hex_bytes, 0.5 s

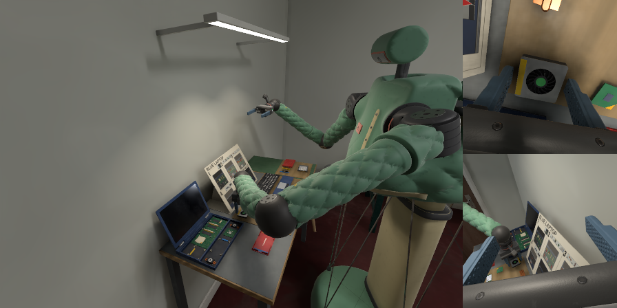R 143 297 1374, -73 14 -67, -68 -2 73, 110. L 24 743 946, 0 100 0, 92 0 -40, 66. Base. Camera 771, -2 38 92, 100 6 0

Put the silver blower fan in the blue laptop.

8008008008008008000007FD7FB8037F87FC7FF996800800800
